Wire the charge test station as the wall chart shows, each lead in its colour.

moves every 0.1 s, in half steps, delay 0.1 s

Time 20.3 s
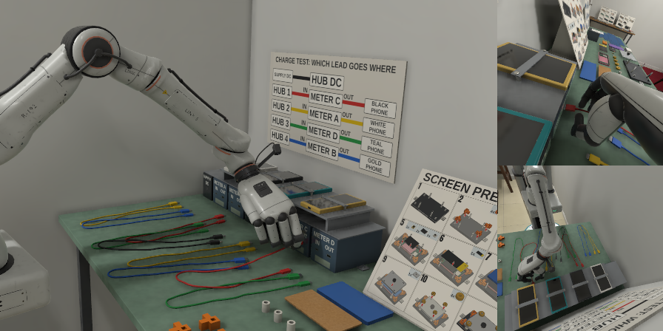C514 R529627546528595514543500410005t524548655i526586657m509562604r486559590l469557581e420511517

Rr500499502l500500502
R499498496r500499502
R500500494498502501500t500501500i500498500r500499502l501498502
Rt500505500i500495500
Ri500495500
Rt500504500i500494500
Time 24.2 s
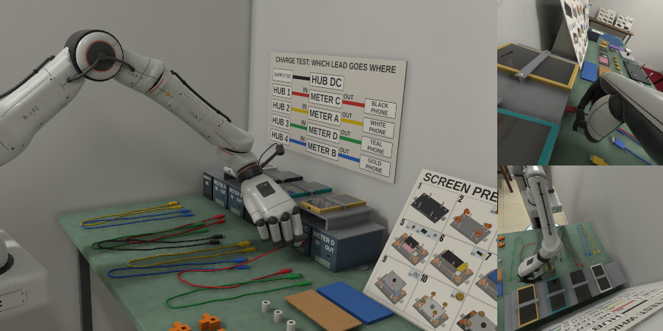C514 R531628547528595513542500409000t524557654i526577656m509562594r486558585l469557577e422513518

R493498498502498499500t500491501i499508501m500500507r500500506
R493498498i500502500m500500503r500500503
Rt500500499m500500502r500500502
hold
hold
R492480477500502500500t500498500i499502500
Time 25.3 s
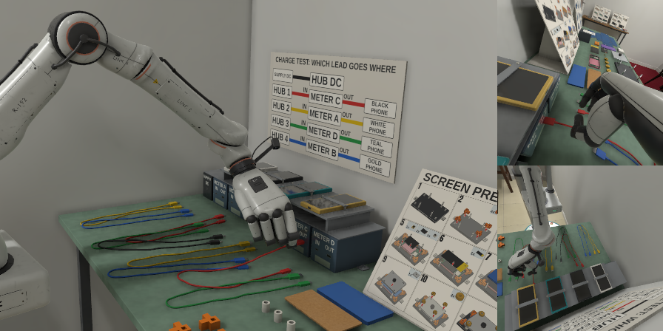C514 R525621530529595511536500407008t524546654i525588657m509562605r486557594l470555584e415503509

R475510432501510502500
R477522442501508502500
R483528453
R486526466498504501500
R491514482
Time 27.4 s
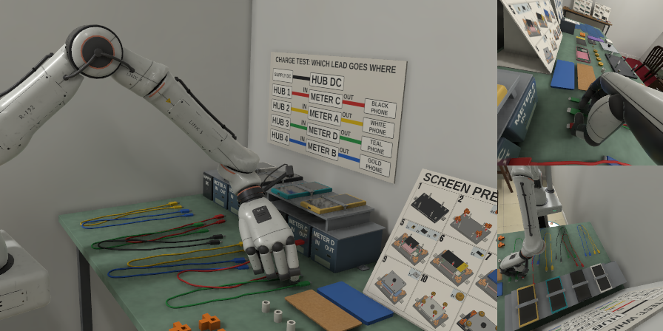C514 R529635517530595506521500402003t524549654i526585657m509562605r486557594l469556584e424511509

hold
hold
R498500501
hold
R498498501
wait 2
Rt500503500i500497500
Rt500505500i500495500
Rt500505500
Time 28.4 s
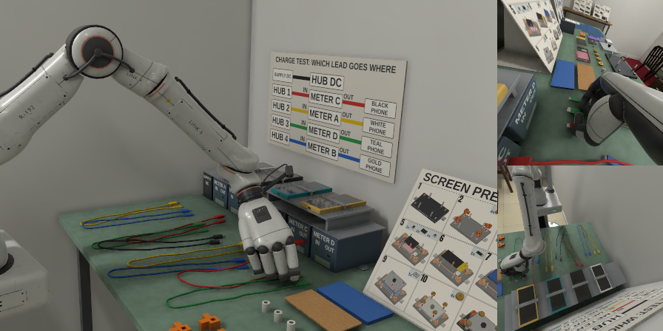C514 R529635517530595506521500402001t525550654i526583657m509562605r486557594l469556584e424511509

Rt500499500i500499500
Rt501506497i502493496m500500498r500500498l501500499
Rt502513493i503487492m500499495r500500496l501501496
Rt502518490i503482489r500500496
R498488499m500500495r500500496l501501496
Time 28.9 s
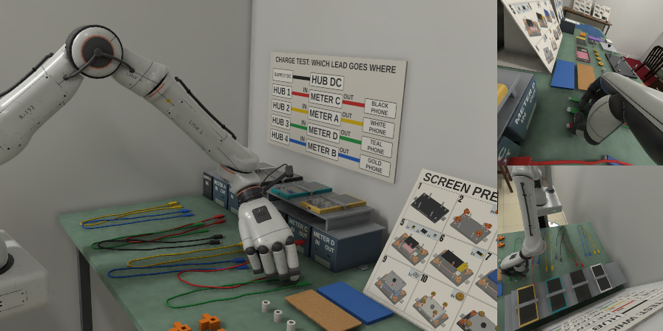C514 R529635517530595506521500402000t525551655i526582657m509562602r486557591l470556582e424511509

R496476499t502519490i504482490m500500495r500500496l501501497
R493468498t502517491i503484491r500500496l501501497
R493468498t501513494i502488494m500500496r500501496l500501497
R496480499t500509496i500492496m500500496r500501496l500500497
Rm500500496r500501496l500501497
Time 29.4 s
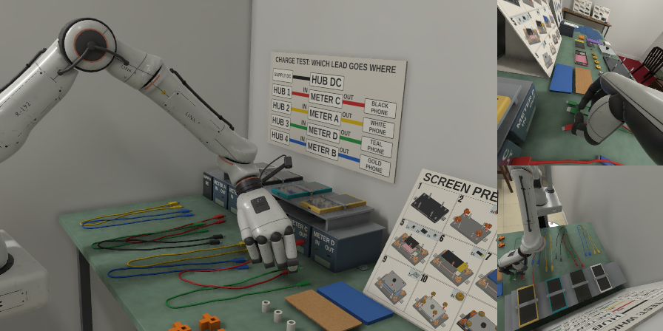C514 R528628517530595506521500402000t524551655i526582657m509562595r486558585l470558577e422508508

Rm500500496r500501496l500501497
Rt501509495m500501497l500501497
R500494500m500502498r499502498
R509476504500498500500
R519458507500494500500
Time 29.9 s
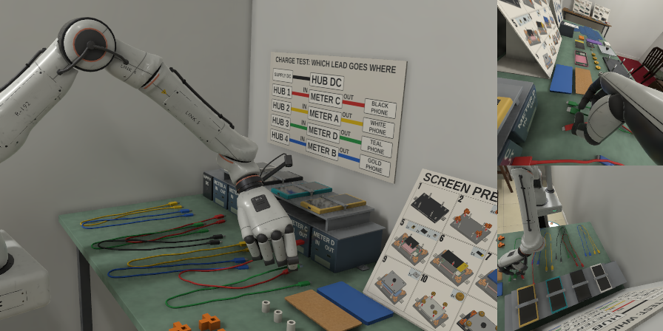C514 R529626517530595506522500402000t524551655i526582657m509563590r486560580l469559572e421507507

R526460509500486500500m500501499r500502499
R530472512500478500500
R533488514500472500500t502510495i502491495
R533498516502472499500
R533514516502480499500t502512494i502489494
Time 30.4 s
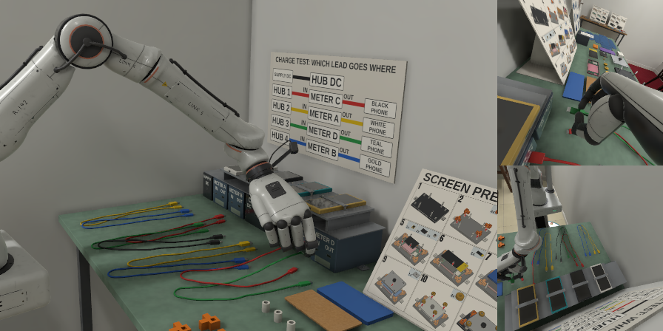C514 R537621521527595512541500409001t525551655i526582657m509564589r486561579l469559572e421506505

R536522517501490498500t502514493i502487494
R532522516t502516492i503486493
R522514512t502517491i503484491
R510506507t503519490i504482490
hold
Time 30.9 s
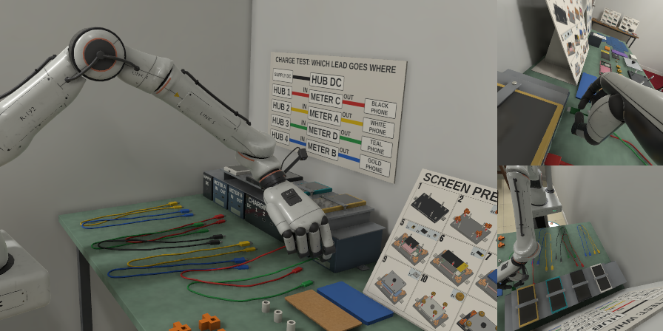C514 R544626525527595514545500411000t524551655i526582657m509564589r486561579l469559572e426512507

hold
Ri497482489
hold
hold
hold
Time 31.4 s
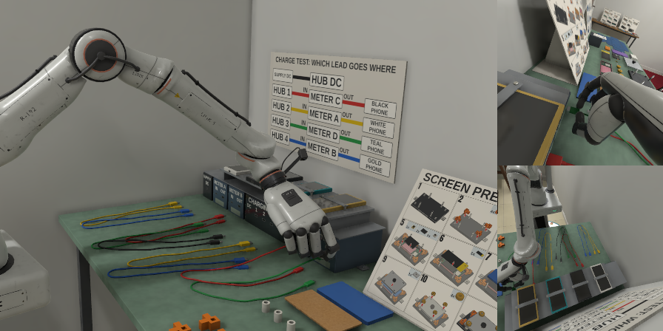C514 R545626525528595514545500411000t523552655i530582658m509564589r486561579l469559572e426512507

hold
R498500499500498500500
R496500501t505518490
hold
R498498501
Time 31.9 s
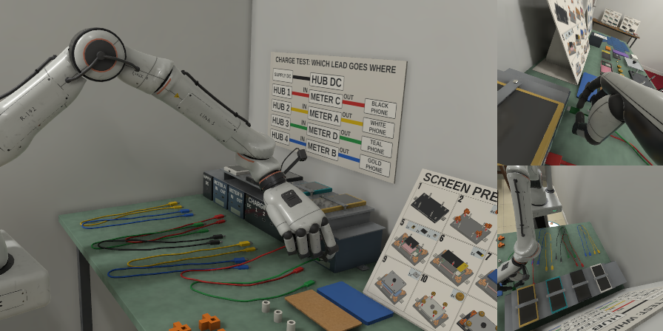C514 R544626525527595514546500411000t523552655i530582658m509564589r486561579l469559572e426512507

hold
Rt506518491i499481488
hold
hold
R500498500
R503498503
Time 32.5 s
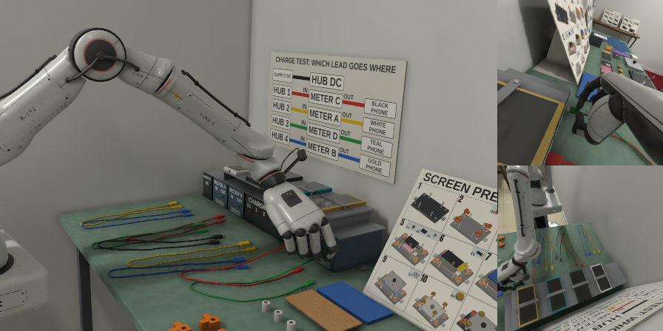C514 R544626525527595514546500411000t524552655i531581658m509564589r486561579l469559572e426512507

R505498505t507518490
R505498505
R508496506
R510496507
R510494507
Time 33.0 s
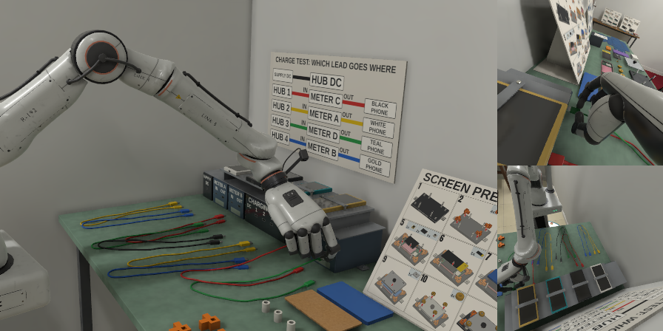C514 R545626526527595514546500411000t525552655i531582658m509564589r486561579l469559572e427513508

R508494508
hold
hold
hold
hold
R499496498t506518490i499481487
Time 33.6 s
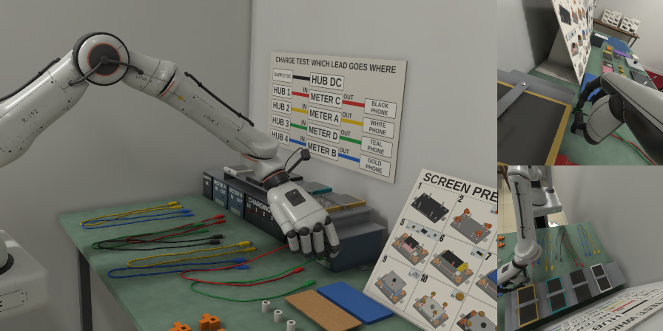C514 R546626527527595514546500411000t526552655i531582658m509564589r486561579l469559572e428514508

R497498497
R492498494
R490500493
R492498494
R495498497500498500500
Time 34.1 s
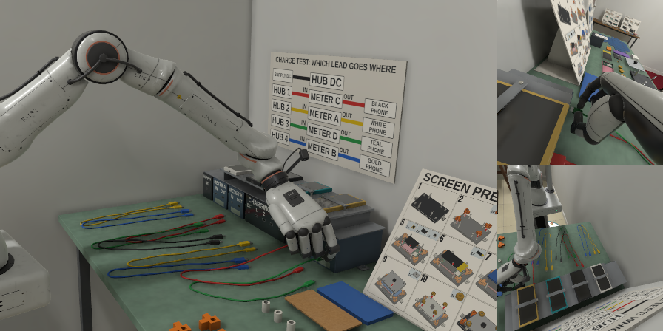C514 R545626526527595514546500411000t527552655i529582658m509564589r486561579l469559572e427513508

hold
R498498501500500500500
R500500500500500500500
R502500501500492500500
R504500501500484500500
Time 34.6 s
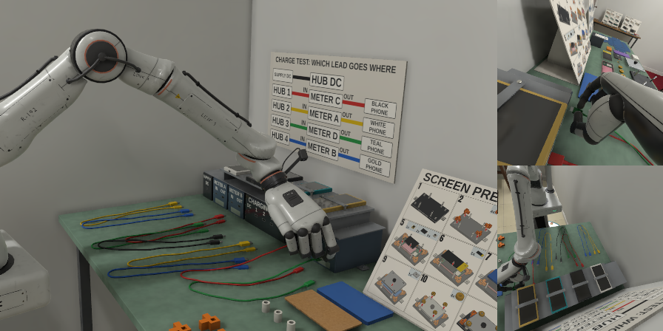C514 R545626526527595514547500412000t528551655i529582658m509564589r486561579l469559572e427513508

R504498499500488500500
hold
R498498501
hold
hold
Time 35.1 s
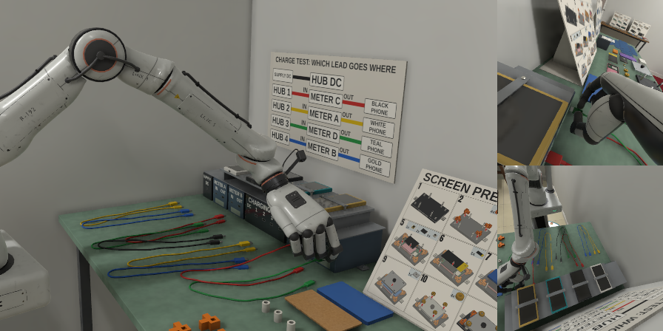C514 R546627526526595516553500415000t528551655i529582658m509564589r486561579l469559572e427512507

R500496500
R501496502
R503498503
R503498503
R505498503
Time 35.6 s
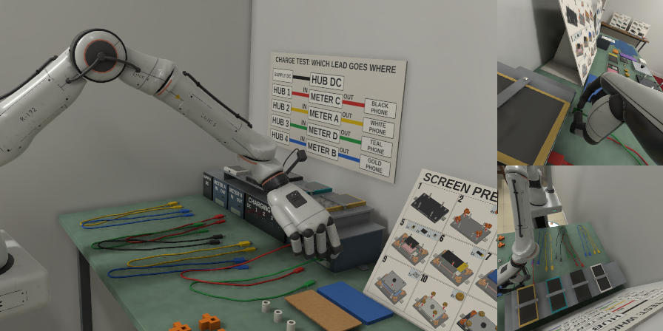C514 R547626527526595516553500415000t528551655i528582658m509564589r486561579l469559572e427513507

R505496505
R506496507
R508496506t502519490i501482488
R506496507
hold
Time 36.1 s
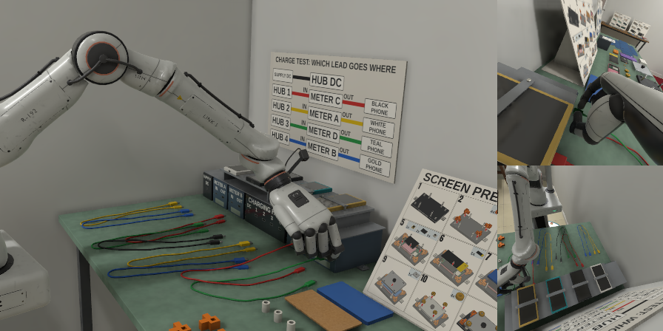C514 R548626528526595516553500415001t528551655i526581657m509564589r486561579l469559572e428514507

Ri503484491
hold
Rt502515493i502487493
R502498499t501505498i501495498
R499498498t500499500i500501500
R498498499t500498500
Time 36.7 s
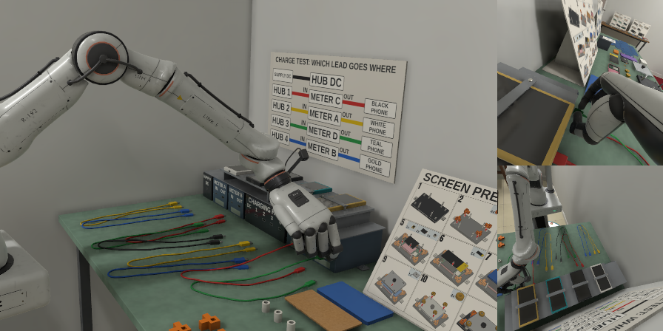C514 R548626528526595516553500415001t529550656i526581657m509564589r486561579l469559572e428514507

Rt500498500i500503500
R488500493500506500500t499497500i499504500m500499503r500499502l500499502
R478502488500514500500t498498500m500499508r500500505
R473502485499516498500t497499499m500499508r500499506l501497507
R475502486499516498500t497500499m499500509r500495507l501498505
